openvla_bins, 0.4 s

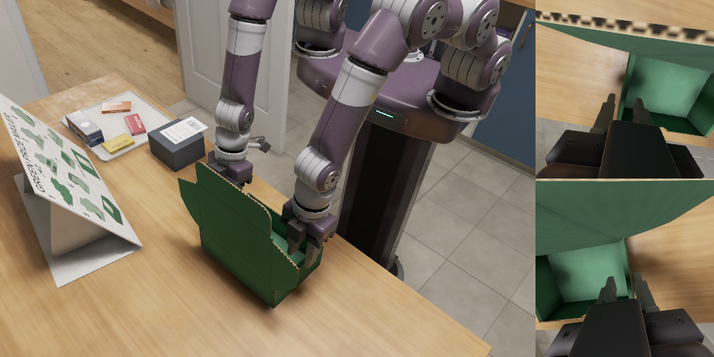R -95 57 960, -13 83 54, -74 -44 50, 34. L 69 151 852, -7 75 66, -74 -48 47, 34. Base. Camera 1617, 3 -73 -68

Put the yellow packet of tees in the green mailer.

128 119 123 157 140 117 91 128 126 126 135 133 124 92 128 128 128
